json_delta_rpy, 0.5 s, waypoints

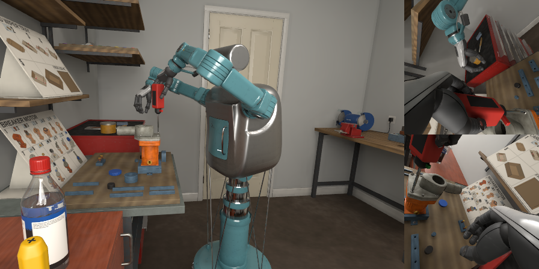R 450 -245 266, 0 0 -100, 91 42 0, 13, tips 15 33 124, 24 61 125, 6 61 125. L 424 -44 354, 38 7 -92, -31 95 -6, 36, tips 15 -20 124, 21 -71 125, 5 -71 126. Base. Camera 704 1027 392, -42 -89 -19, -91 42 3

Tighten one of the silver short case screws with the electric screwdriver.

{"right": {"position": {"x": 0.3, "y": 0.0, "z": 0.1}, "thumb": {"thumb_x": 0.2, "thumb_y": 0.4, "thumb_z": 0.0}, "index": {"index_x": 0.0, "index_y": 0.1, "index_z": 0.0}, "middle": {"middle_x": 0.0, "middle_y": 0.7, "middle_z": 0.0}}, "left": {"position": {"x": 0.6, "y": 0.2, "z": -6.3}, "rotation": {"roll": 0.4, "pitch": 0.2, "yaw": 0.0}, "grip": 0.22, "thumb": {"thumb_x": 3.4, "thumb_y": -26.1, "thumb_z": -7.0}, "index": {"index_x": -0.5, "index_y": 18.9, "index_z": -5.0}, "middle": {"middle_x": 0.2, "middle_y": 6.8, "middle_z": -1.9}}, "base": {"forward": 0.0, "left": 0.2, "turn_left": 0.0}}
